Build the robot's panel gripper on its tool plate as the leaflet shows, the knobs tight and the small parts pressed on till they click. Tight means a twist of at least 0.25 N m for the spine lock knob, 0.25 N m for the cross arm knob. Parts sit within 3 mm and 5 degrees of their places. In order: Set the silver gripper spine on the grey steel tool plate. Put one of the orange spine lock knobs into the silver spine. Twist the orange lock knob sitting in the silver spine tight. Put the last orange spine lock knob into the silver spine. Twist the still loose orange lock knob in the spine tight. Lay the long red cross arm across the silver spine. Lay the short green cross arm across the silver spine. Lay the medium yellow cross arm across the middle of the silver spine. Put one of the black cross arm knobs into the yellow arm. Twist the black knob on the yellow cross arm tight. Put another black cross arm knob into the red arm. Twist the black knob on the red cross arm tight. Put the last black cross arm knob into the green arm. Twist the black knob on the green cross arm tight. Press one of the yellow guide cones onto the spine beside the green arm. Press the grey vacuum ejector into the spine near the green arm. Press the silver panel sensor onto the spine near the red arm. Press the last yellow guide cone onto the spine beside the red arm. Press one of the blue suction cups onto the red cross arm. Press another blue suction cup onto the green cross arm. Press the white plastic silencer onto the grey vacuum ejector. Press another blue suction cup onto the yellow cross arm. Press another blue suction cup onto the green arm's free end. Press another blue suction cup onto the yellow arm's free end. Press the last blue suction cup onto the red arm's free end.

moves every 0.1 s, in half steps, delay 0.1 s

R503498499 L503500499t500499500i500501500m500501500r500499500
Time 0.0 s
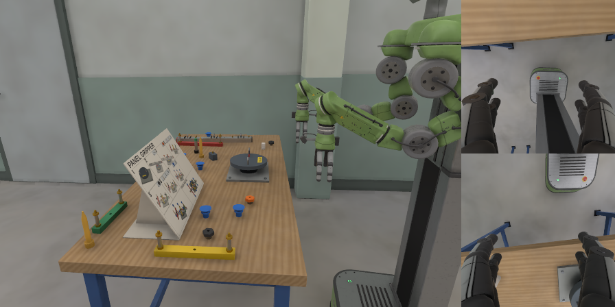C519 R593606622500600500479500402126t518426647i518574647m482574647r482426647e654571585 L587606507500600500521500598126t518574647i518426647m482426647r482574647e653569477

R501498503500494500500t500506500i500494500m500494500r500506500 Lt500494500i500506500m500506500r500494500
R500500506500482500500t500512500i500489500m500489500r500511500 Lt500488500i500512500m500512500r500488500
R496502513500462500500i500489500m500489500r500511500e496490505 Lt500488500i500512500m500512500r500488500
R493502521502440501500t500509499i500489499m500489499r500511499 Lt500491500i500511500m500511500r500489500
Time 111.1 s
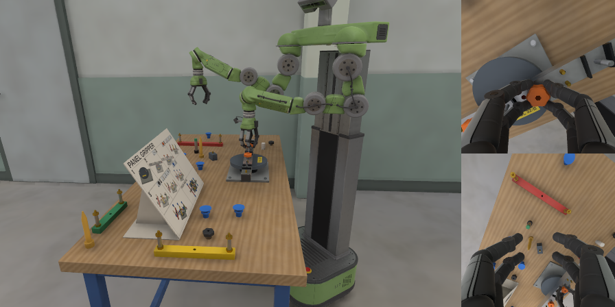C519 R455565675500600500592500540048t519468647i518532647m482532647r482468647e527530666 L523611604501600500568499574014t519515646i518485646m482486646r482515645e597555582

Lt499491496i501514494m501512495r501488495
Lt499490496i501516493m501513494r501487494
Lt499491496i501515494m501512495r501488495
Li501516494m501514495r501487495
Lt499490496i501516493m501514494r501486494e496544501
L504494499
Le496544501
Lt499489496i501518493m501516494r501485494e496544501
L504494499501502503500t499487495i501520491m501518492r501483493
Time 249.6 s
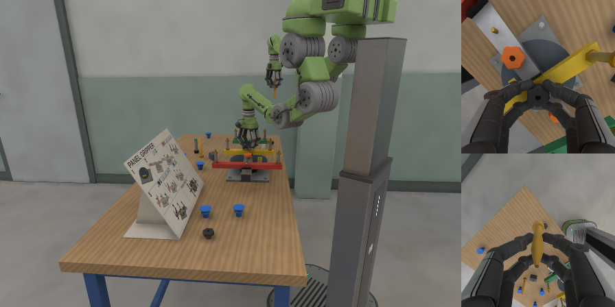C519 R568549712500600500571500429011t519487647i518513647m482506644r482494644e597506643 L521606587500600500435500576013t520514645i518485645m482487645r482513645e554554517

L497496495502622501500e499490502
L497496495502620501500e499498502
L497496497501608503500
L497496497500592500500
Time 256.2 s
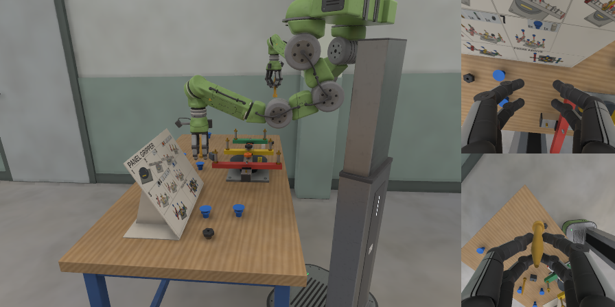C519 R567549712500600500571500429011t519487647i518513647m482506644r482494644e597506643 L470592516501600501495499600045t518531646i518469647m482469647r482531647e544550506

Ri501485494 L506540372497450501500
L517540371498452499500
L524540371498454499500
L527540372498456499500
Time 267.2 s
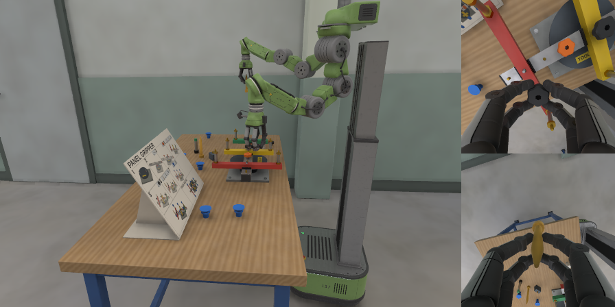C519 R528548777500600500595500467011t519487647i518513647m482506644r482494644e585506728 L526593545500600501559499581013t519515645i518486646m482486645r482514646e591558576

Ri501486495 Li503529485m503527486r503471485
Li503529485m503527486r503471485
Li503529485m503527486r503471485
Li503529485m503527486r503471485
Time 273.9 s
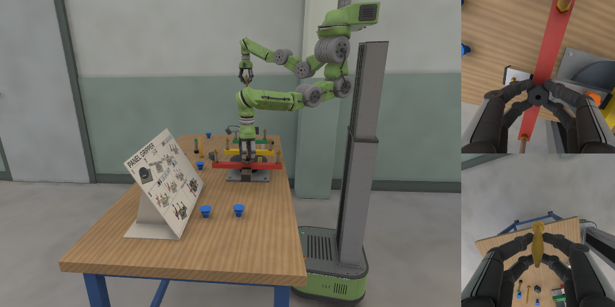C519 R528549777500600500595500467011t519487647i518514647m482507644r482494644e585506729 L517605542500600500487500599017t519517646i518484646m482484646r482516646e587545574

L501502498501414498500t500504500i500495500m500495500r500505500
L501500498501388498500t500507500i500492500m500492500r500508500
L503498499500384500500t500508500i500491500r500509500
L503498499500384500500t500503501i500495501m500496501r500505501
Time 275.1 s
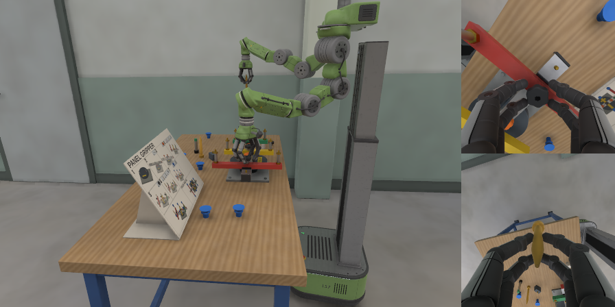C519 R528549777500600500595500467011t519487647i518514647m482507644r482494644e585506729 L517605542500600500432500427032t519524647i518476646m482475647r482525646e586556574

L503500499501382498500
L503500499500384500500
L503500499500384500500
L503498499500384500500
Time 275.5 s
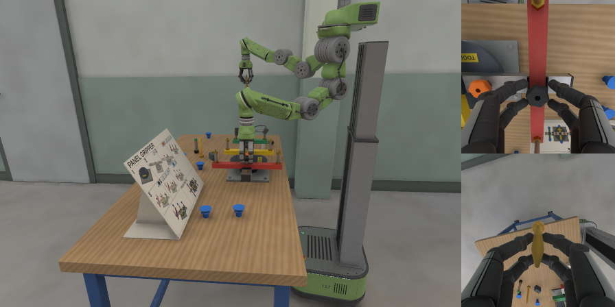C519 R528549777500600500595500467011t519487647i518514647m482507644r482494644e585506729 L517605542500600500498500400032t519524647i518476646m482475647r482525646e585559574

L502498501502384501500
L502500501502384501500
L503500499500382500500
L503498499500384500500
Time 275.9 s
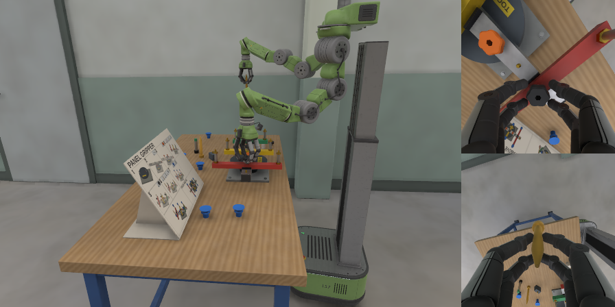C519 R528549777500600500595500467011t519487647i518514647m482507644r482494644e585506729 L517605542500600500572501431032t519524647i518476646m482475647r482525646e584563573

L503498499500384500500
L503500499500382500500e496506499
L503500499500382500500t500498500i500501500m500502500r500499500
L502498501500384500500t500495500i500507500m500506500r500493500
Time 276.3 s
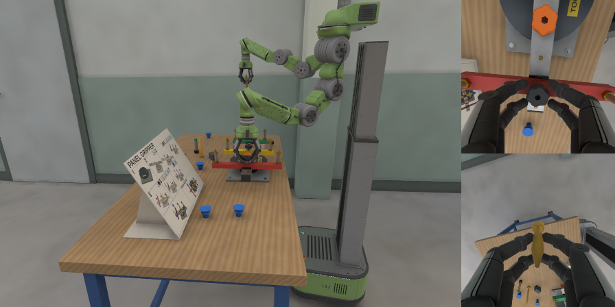C519 R528548777500600500595500467011t519487647i518514647m482507644r482494644e585506729 L517605542500600499599500517032t519524647i518476646m482475647r482525646e584566573

L502498501502386501500t500495500i500510500r500490500
L500500500502410501500t500495500i500505500m500506500r500496500
L503500499500444500500t500495500i500505500m500506500r500495500e494500498
L503498499500512500500t500498499i500503499m500503499r500497499
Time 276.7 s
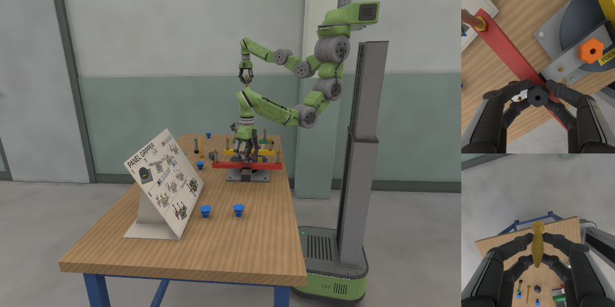C519 R528549777500600500595500467011t519487647i518514647m482507644r482494644e585506729 L517605542500600500567500574020t519519647i518483647m482481647r482518646e583568573

L503498499500578500500t500492497i500513495m500513495r500486495
L503500499500618500500t500486494i500522490m500521490r500478490
L503498499499626502500t500485494i500524489m500521490r500477490
L503498499499626502500t499485493i500524488m500522489r500476488
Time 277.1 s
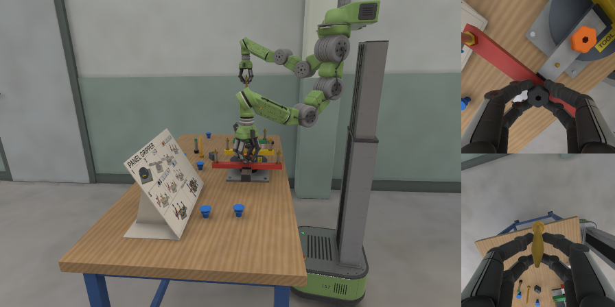C519 R528549777500600500595500467011t519487647i518514647m482507644r482494644e585506729 L517605542500600500595500533014t519515646i518485646m482486645r482515646e584566573

L503498499500626500500i500525488
L503496499500626500500t499487494i500523489m500520490r500477489
L503496499500626500500r500478490
L503496499499626502500
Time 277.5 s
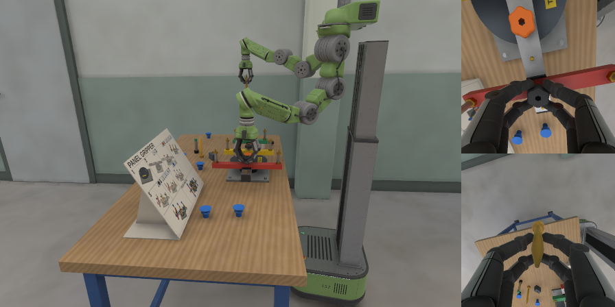C519 R528549777500600500595500467011t519487647i518514647m482507644r482494644e585506729 L517606542500600500590500457013t519514645i518485646m482486645r482514645e584563573

L503496499499628502500
L503496499500626500500
L503496499500626500500
L503496499499626502500
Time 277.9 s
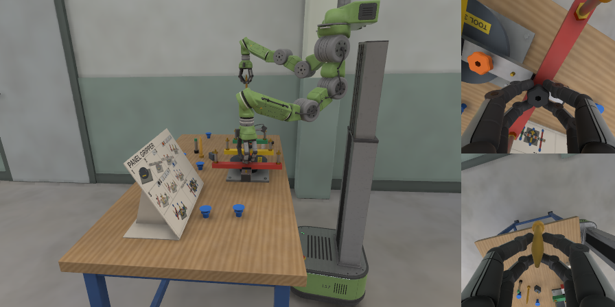C519 R528549777500600500595500467011t519487647i518514647m482507644r482494644e585506729 L517606542500600501522501403013t519514645i518485646m482486645r482514645e585560573

L503496499499626502500
L503496499499626502500
L503496499500628500500
L503498499500626500500
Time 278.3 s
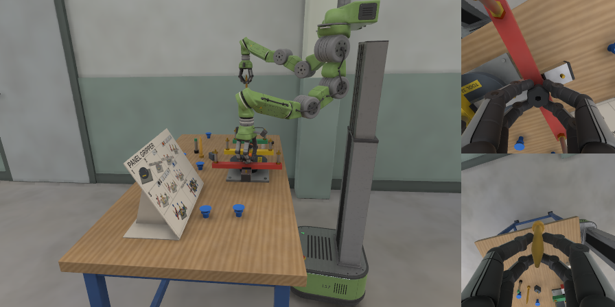C519 R528549777500600500595500467011t519487647i518514647m482507644r482494644e585506729 L517606542500600501429501429013t519514645i518485646m482486645r482515645e585556574

L503498499499626502500
L503496499499626502500
L503496499500626500500m500520491
L503498499500626500500
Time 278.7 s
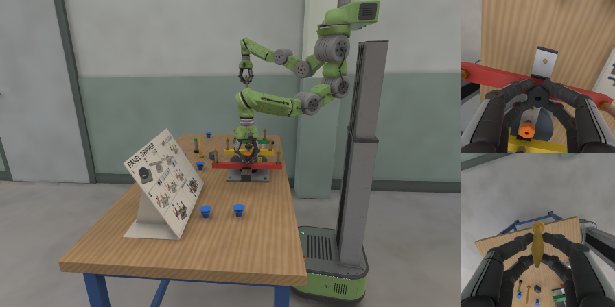C519 R528549777500600500595500467011t519487647i518514647m482507644r482494644e585506729 L517606542501600500400501500013t519515645i518485646m482486645r482515645e586553574

L503498499500626500500
L503496499500626500500
L503496499502626501500
L503498499502626501500
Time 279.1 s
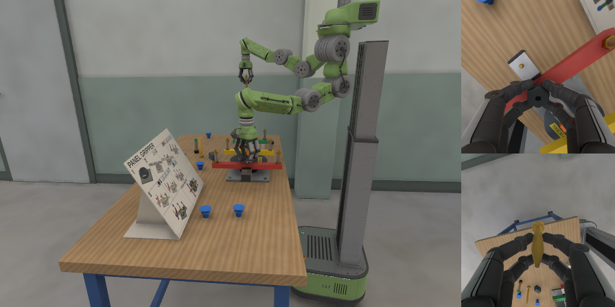C519 R528549777500600500595500467011t519487647i518514647m482507644r482494644e585506729 L517606542501600499447501585013t519515645i518485646m482486645r482515645e586548574

L503498499499624502500
L503496499499586502500
L503496499500538500500
Lt499489495i501522490m501517493r501480491
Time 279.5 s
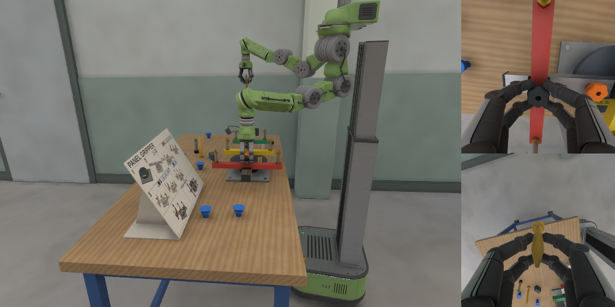C519 R528549777500600500595500467011t519487647i518514647m482507644r482494644e585506729 L517606542500600499512501599013t519515645i518485646m482486645r482515645e587546575

Lt499492497i501516493m501512496r501485494
Li501516493r501485494
Li501517493m501513495r501484493
Li501516493m501513495r501484493
L503494499
hold
Li501516493m501512495r501485493
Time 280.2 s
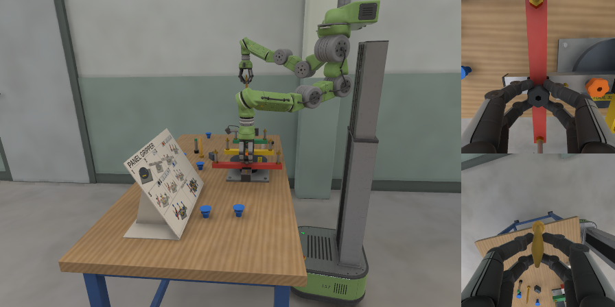C519 R528549777500600500595500467011t519487647i518514647m482507644r482494644e585506729 L517606542500600499516501599014t519515646i518485646m482485646r482515646e587546575

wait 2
Lt499495498i501509496m501507497r501491496
Lt500499500i500502500m500501500r500498500
L502494501500496500500t500501500i500499500m500499500r500501500
L502496501500486500500t500501500i500499500m500498500r500501500
L502496501500448500500t500502499i500498499r500502499e496502499
L503498499500406500500t500502499i500498499m500498499
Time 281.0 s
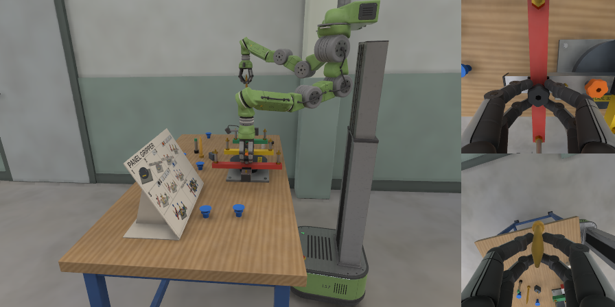C519 R528548777500600500595500467011t519487647i518514647m482507644r482494644e585506729 L517605542500600499508501600019t519518646i518483646m482483646r482517646e587546575

L503500499500382500500t500506500i500493500m500494500r500506500
L503500499500376500500t500506501i500492501m500492500r500507501
L502500501500376500500t499504501m500494501r500507501
L503500499500376500500i500497500m500497500r500503500
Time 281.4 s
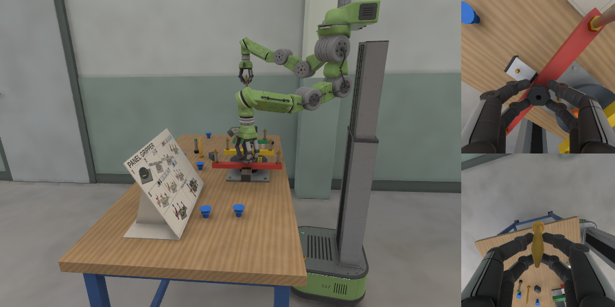C519 R528549777500600500595500467011t519487647i518514647m482507644r482494644e585506729 L517605542500600499433501574031t519524646i518477646m482477646r482523646e586550574

L504500499502378501500
L503500499502378501500r500499500
L503500499500376500500
L503500499501378498500
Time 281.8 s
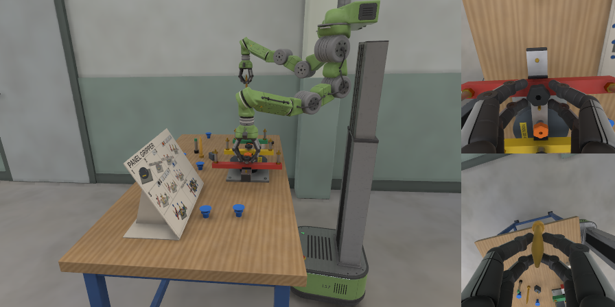C519 R528549777500600500595500467011t519487647i518514647m482507644r482494644e585506729 L517605542500600500400500507033t518524647i518475646m482475646r482525646e586553574

L502498501501378498500
L502498501500378500500
L503500499500376500500
L503500499500376500500
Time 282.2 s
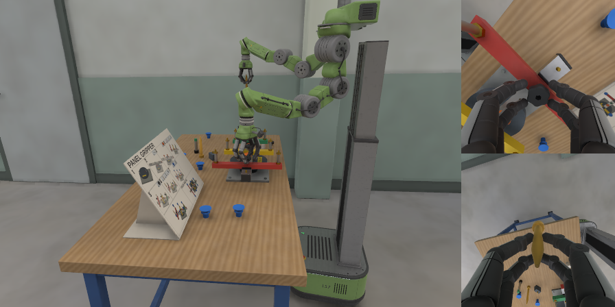C519 R528549777500600500595500467011t519487647i518514647m482507644r482494644e585506729 L517605542500600500431500428033t518524647i518475646m482475646r482524647e585557574

L503500499500376500500
L500498500500378500500e492512498
L503498499502378501500
L503498499502378501500
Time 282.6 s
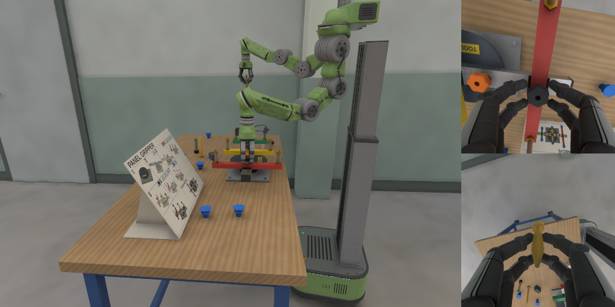C519 R528549777500600500595500467011t519487647i518514647m482507644r482494644e585506729 L517605542500600500511500401033t518524647i518475646m482475646r482524647e585561574

L503500499501378498500
L503500499501378498500
L503498499500376500500
L503498499500378500500
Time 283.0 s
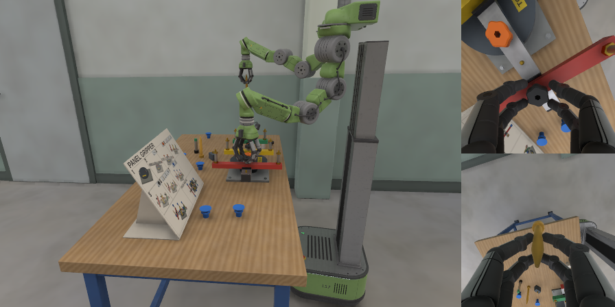C519 R528549777500600500595500467011t519487647i518514647m482507644r482494644e585506729 L517605542500600500589500454033t518524647i518475646m482475646r482524647e584565573

L502500501500378500500
L500500500500376500500t500497500i500502500m500502500r500497500
L503500499500378500500t500495500i500507500m500508500r500495500e494506498
L503498499500384500500t500495500i500510500m500510500
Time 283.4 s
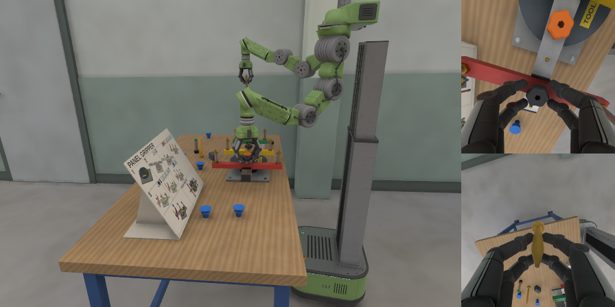C519 R528549777500600500595500467011t519487647i518514647m482507644r482494644e585506729 L517605542500600499596500528032t518524647i518475646m482475646r482524647e583567573

L503498499500412500500t500495500i500505500m500504500r500495500
L502498501500454500500t500495500i500504500m500504500r500495500
L503498499499526502500t501500500i500498500m500499500r500495500
L503498499499588502500t500495498i500508497m500509497r500493497
